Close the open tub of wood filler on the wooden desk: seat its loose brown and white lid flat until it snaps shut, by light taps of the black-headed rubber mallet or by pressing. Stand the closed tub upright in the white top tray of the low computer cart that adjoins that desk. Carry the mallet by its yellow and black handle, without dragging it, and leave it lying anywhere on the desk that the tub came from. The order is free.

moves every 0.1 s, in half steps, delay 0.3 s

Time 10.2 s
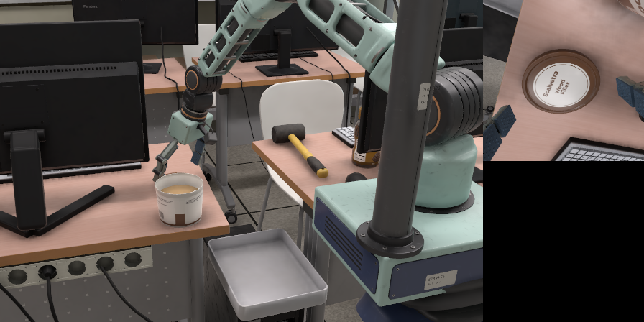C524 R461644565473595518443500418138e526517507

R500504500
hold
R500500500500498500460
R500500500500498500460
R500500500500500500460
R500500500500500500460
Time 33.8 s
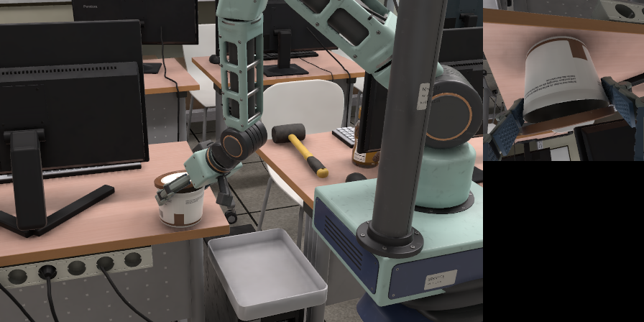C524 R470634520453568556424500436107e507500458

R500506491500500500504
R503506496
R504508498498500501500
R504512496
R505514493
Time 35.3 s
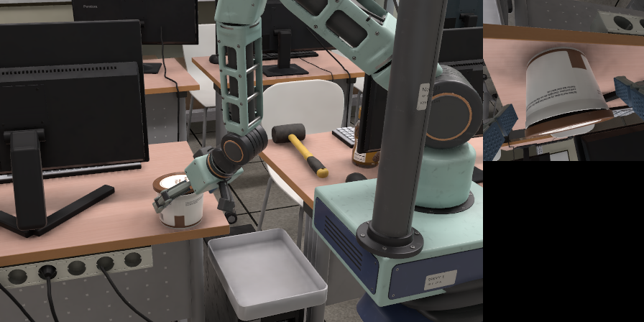C524 R470636518454571553424500435134e506502458

R492464511474494475500
R494476505477494476500
R497484504479496481500
R497490504484496486500
R498494501488498490500
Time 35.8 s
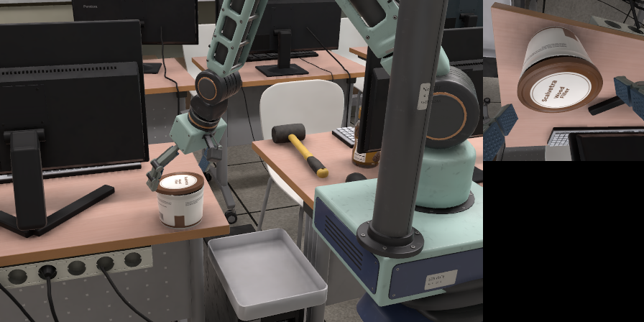C524 R467624521469589534428501431134e522488464

R500498500
hold
R500500500500500500500
hold
R500502500
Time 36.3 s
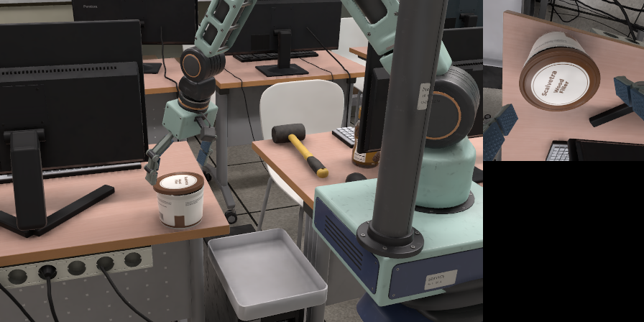C524 R466622522477595523429500430134e525487470

R500510500496500496500
R500516500492500493500
R499518503492500493500
R500514500494500492500
R500508500
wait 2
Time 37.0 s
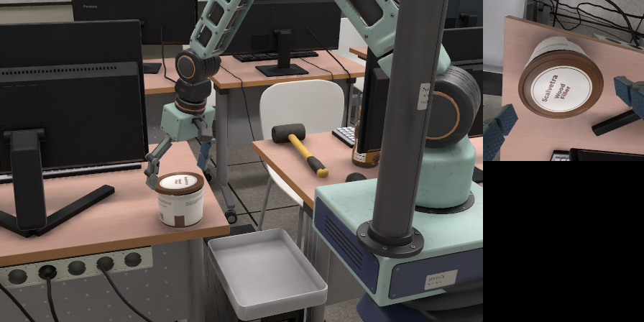C524 R467626522482597518429500430134e523490473

R500500500498500501460
R500500500498500501460
R500500500500500500460
R500500500502500499460
R500500500500500500460
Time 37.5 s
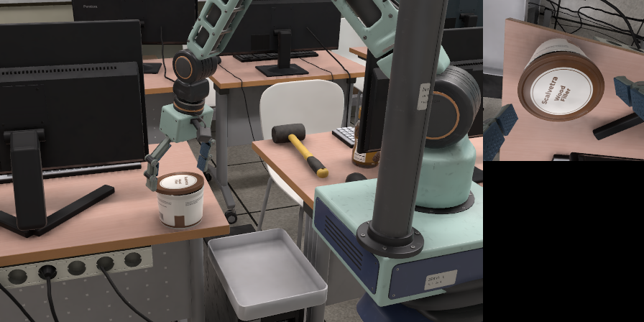C524 R467626522483597517429500430132e523491474

R500500500500500500490
R500498500500500500490
R498488501500500500490
R498480501497500499500
R502492499
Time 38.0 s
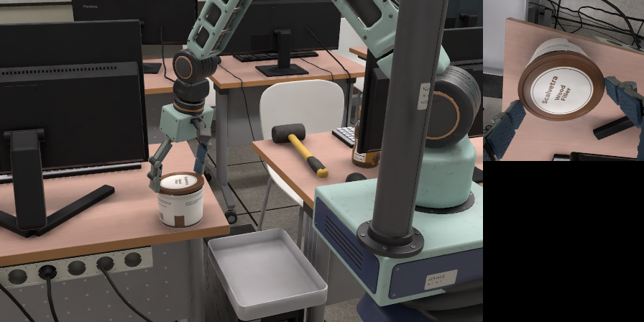C524 R467626522483597517429500430115e522491473

R503510496
R504512496
R506506495503500501500
R506504495504500504500
R504504496504500504500
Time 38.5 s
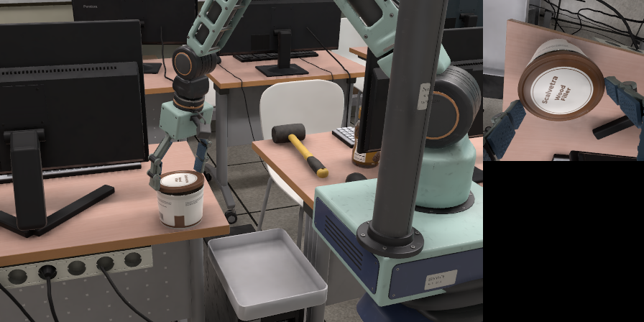C524 R467625522484597516429500430115e523490474

R503504496504500504500
R502504499504500504500
R502504499504500504500
R502504499504500504500
hold
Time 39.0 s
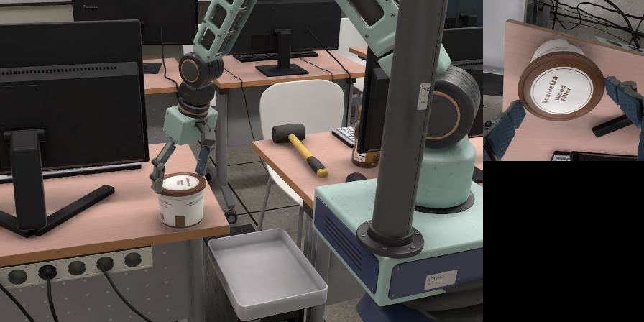C524 R468626521480596521429500430115e524489472

hold
hold
R500502500500500500511
hold
hold
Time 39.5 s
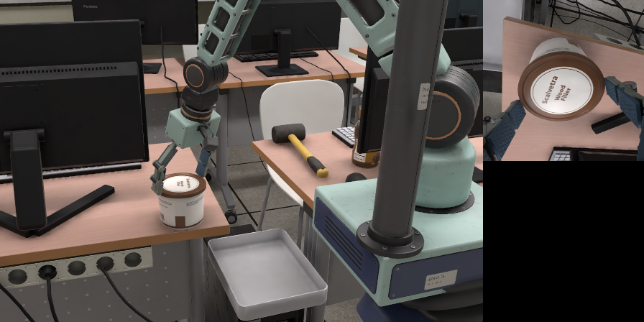C524 R468627521477595523429500429115e523489471

hold
R498494501
R497482504
R496476504
R496480504
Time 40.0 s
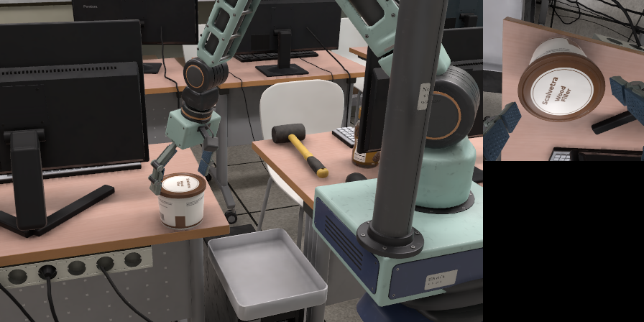C524 R468627521477595523429500429126e523489471

R497488504
R498494501
hold
hold
R500500500500500500460
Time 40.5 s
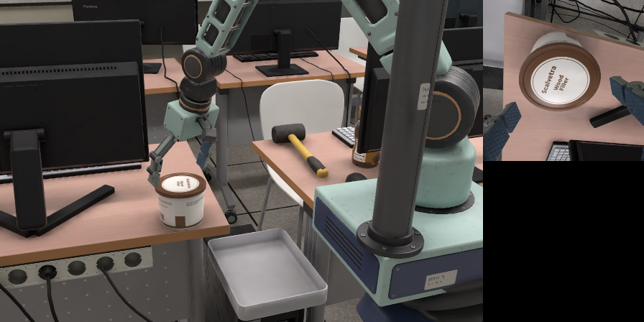C524 R467622522477595523429500429126e525487470

hold
hold
hold
hold
hold
hold
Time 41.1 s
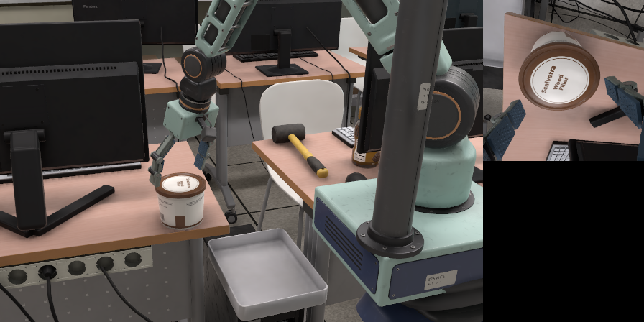C524 R467622522477595523429500430110e525487470

hold
R500506500
R500518500
R500524500
R500524500
R500528500499500498497
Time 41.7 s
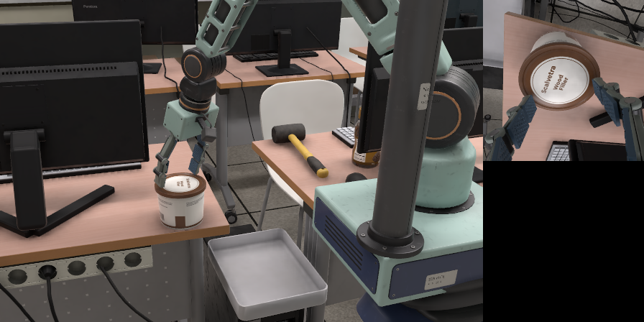C524 R467623522477595523429500429086e525487470

hold
hold
hold
R502526499497500499493
hold
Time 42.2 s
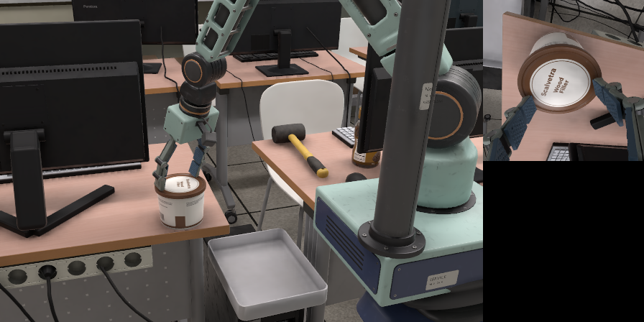C524 R467625522477594524429500429090e524488471

R500528500
hold
hold
R500508500503500501506
R502494499507502505540
R504494498514502515540
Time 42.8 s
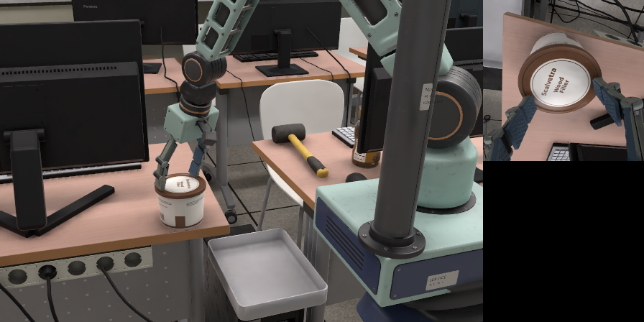C524 R467624522477594523429500429088e524488471

R504502496523502524540
R506532490527506527531
R506560490528508524500
R508572494527508522500
R508568494525506523500
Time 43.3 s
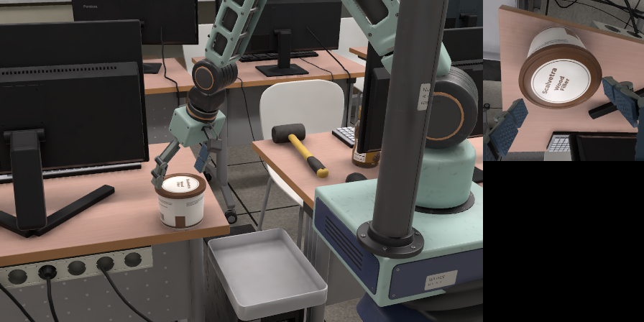C524 R468624521468589533428500430117e524487466

R508552494518504518500
R504534496513504512500
R501516497
hold
R500500500
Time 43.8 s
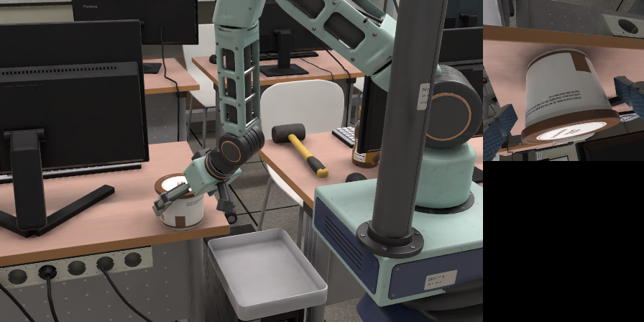C524 R470640519454571553424500435134e504505460

R500500500500500500460
R500500500500500500460
R500500500500500500460
R500500500500500500460
R500500500500500500460
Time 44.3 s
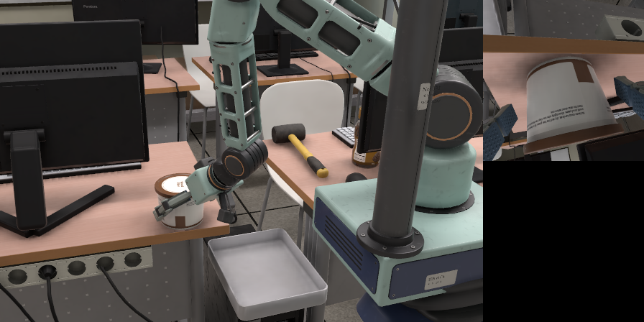C524 R470642519453568556424500436134e501508459

R500502500500500500460
R500502500500500500490
R500502500500500500490
R500502500500500500490
hold
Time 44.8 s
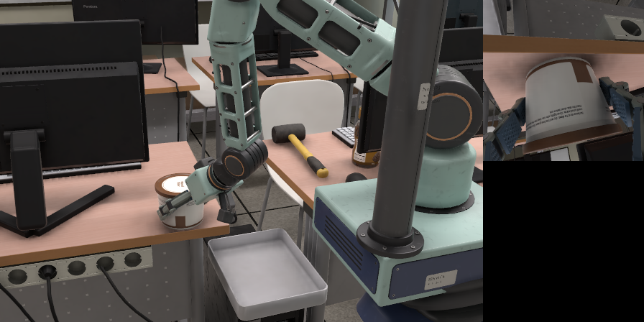C524 R470642519453568556424500435102e501508459

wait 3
R501490502
R504480503
R502474504
R503478501
R502484499
hold
hold
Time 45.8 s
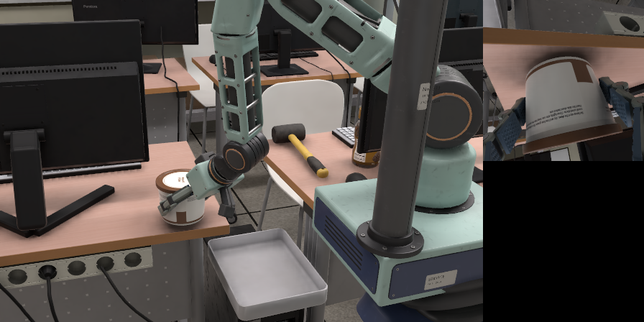C524 R470640519453569556424500435102e503506459

hold
R520496517501506502500
R545496536500512500500
R570498555500518500500
R581496564500524500500
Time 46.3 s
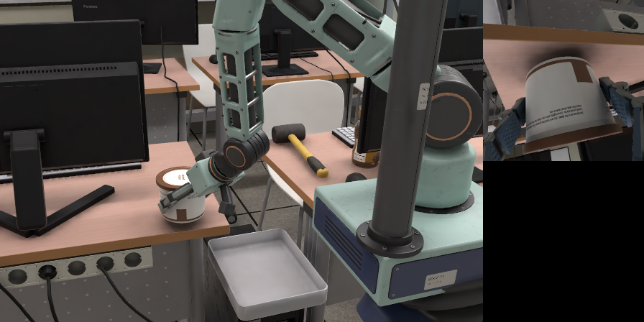C524 R471638519453568556423500436102e504504459

R585496567500524500500
R587496571501524502500e509506540
R589496570503526501500e509508540
R586500564502526499500e513508543
R584516556502524499500e506522548
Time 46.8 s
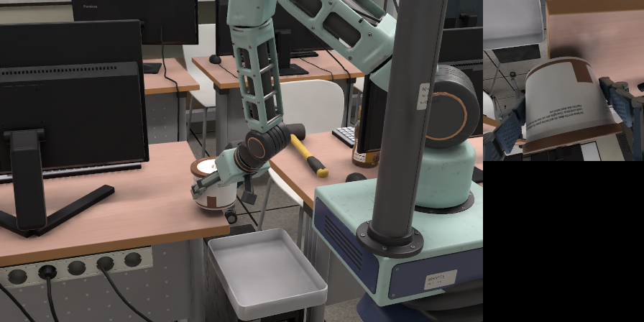C524 R489638533463569563414500450102e507504468

R575536543500518500500e496544551
R548566512500510500500
R527590482
R514602466502498499500
R513602464
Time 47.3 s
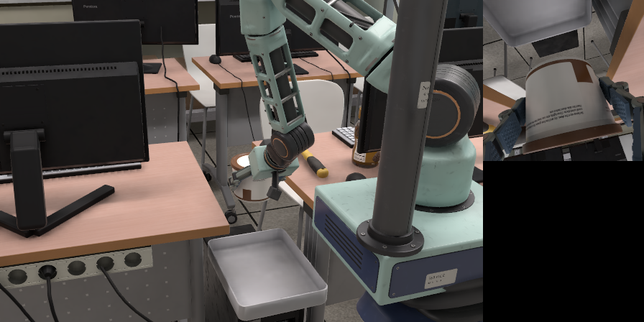C524 R511642549477568570405500469102e509510482

R514602466
R514600466497498499500e480612505
R513596467497496499500
R512586470500496500500
R509564478
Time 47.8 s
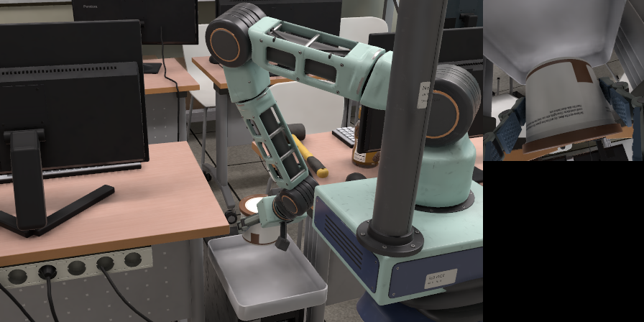C524 R517672542478568570405500469102e499540489

R506544486
R503530492
R502526495
R501522497
R500518500
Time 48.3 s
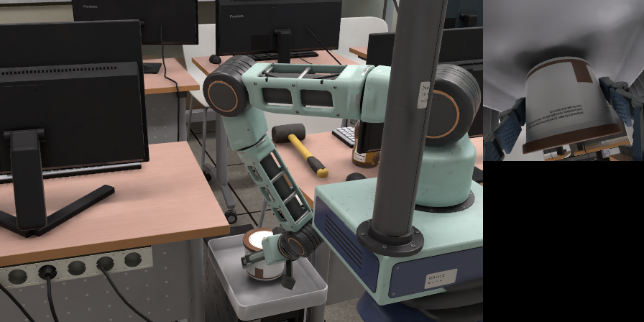C524 R519690536476568569405500467102e498563489

R502510499
hold
hold
R502508499496498497535
R502506499
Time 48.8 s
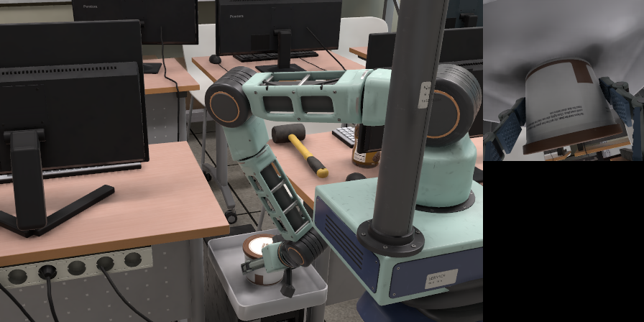C524 R519695536476567570405500468102e498568489

R502504499497500499500
hold
hold
hold
hold
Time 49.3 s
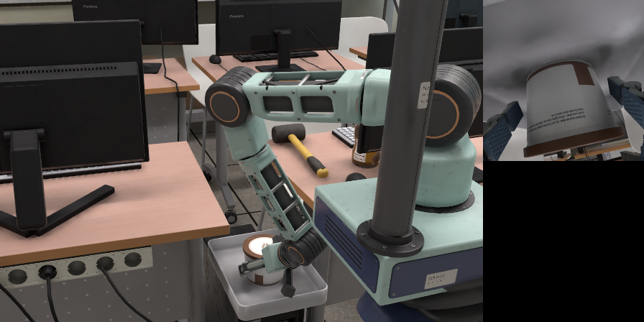C524 R520696536476568569406500467122e498568489

R501474493497500499500
R503444487492500497500
R504418491489502496500
R502404504488504495486e504374496
R491406531491508491500
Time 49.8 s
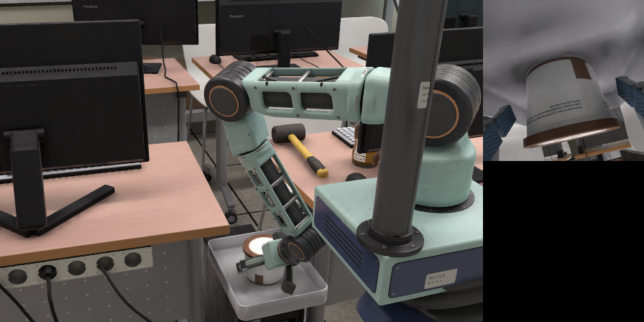C524 R520692534476569568405500467138e498566489

R483414560492510488460
R480420577491510487465
R484424580491510487460
R489428581492508488462
R495430588491508491474
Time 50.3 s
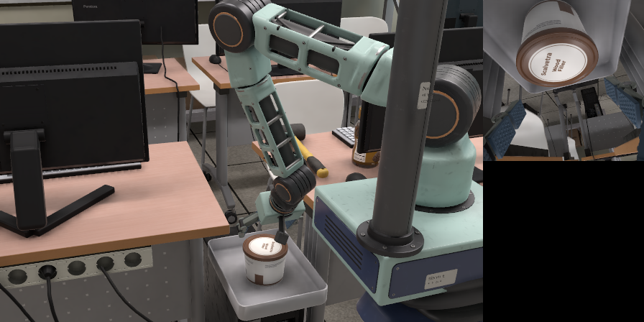C524 R518668543486577562404504473108e501533488

R506436593490506494500
R515444593488504495500
R525448595489502496500
R532454596488502499500
R541462596487500502500
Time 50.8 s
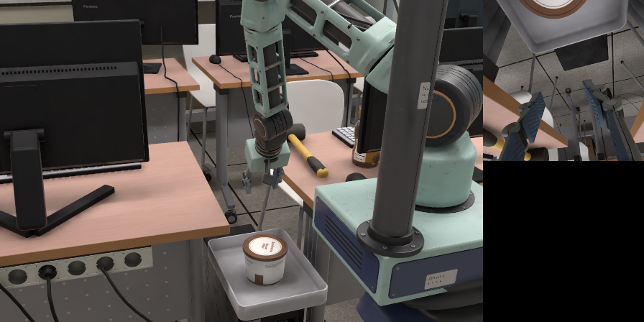C524 R517649566497583556403511479060e512512489

R547468595488498504500
R552468595487498506500
R552472595487498506500
R555472596487498506500
R554474594487498506500
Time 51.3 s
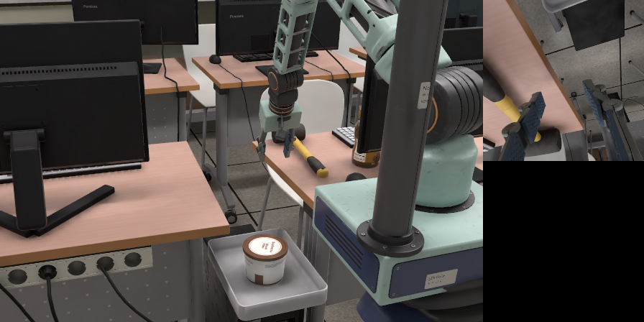C524 R528638592497589545403508478060e536505505

R550474587489498505500
R547476580489498505500
R535482561493498504500
R521490538496498502500
R507496519
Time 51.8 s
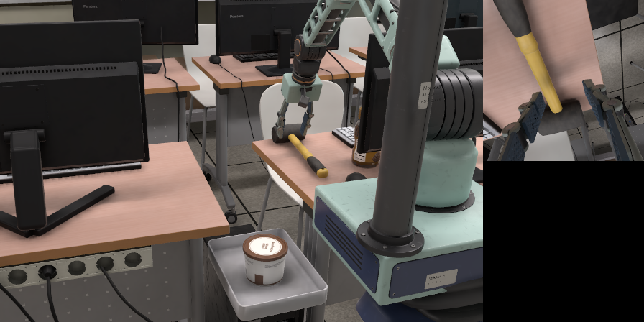C524 R541632614493593535403501476060e561513521

R504498507
hold
hold
R498520501
R497544504500500500494
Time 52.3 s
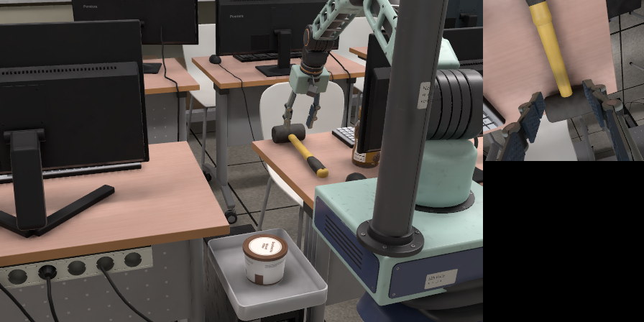C524 R547629623491595530403498475060e567521525

R496560506
R497560508500500500490
R498550505
R499534503
R500516500
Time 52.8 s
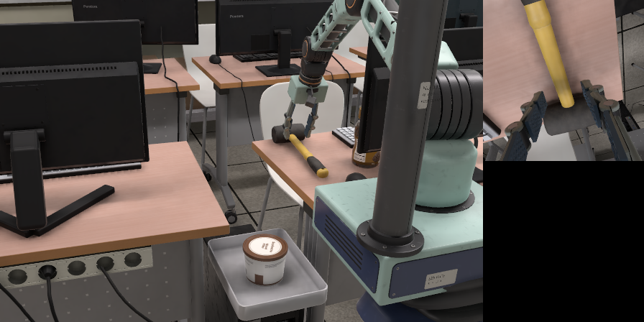C524 R547638624491595530403498475051e566526527

hold
hold
R501498502500500500460
R501500502500500500460
R500500500500500500460
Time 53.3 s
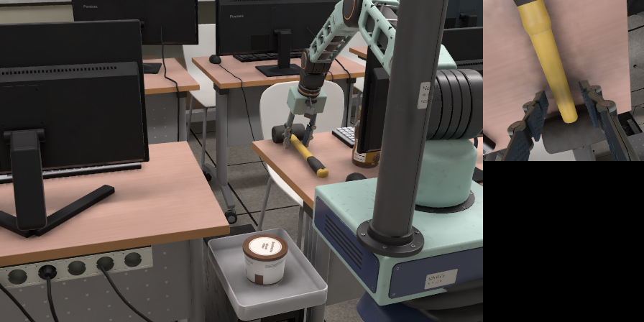C524 R546645625491595531403499475050e566532529

R499500498500500500460
R500500500500500500469
R500500500
hold
hold
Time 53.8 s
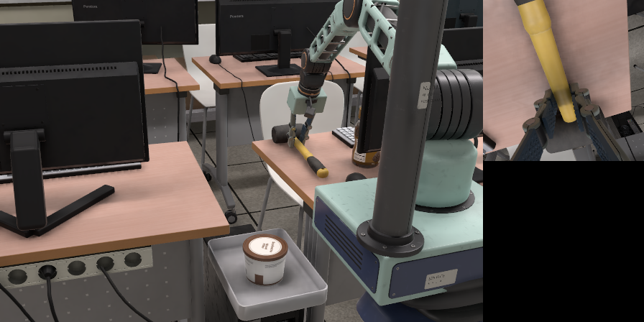C524 R546645625491595531403499475022e566532529

R500478500
R500458500
R499448503
R500456500
R499474503
R500488500
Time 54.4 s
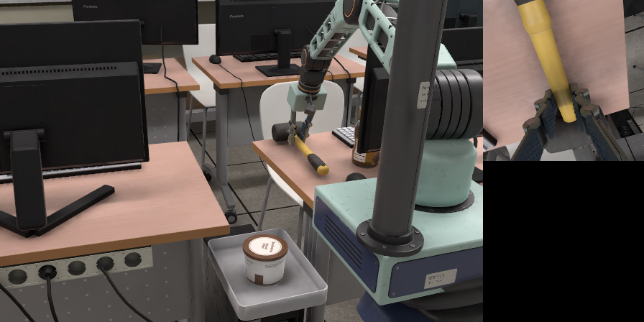C524 R547641625491595530403499475022e566530529

hold
hold
R500494500503500501500
hold
R488496495
